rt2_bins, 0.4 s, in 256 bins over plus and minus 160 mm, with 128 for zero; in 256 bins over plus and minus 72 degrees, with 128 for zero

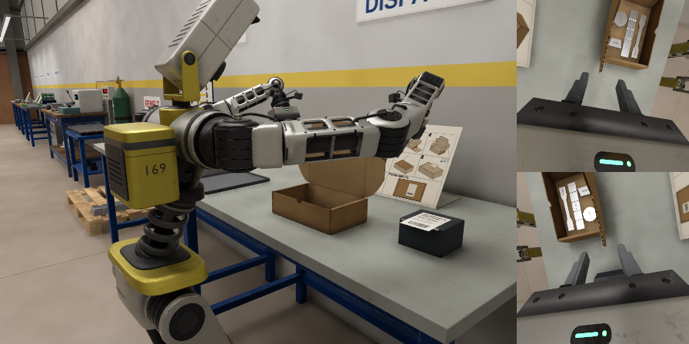R 576 -198 226, -2 46 -89, 100 3 -1, 51. L 565 208 227, 1 -46 -89, -100 -2 1, 49. Base. Camera -353 -831 431, 58 78 -23, 80 -60 -2

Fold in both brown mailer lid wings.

0 129 133 115 128 128 128 137 130 121 115 128 128 128 140 128 128 128
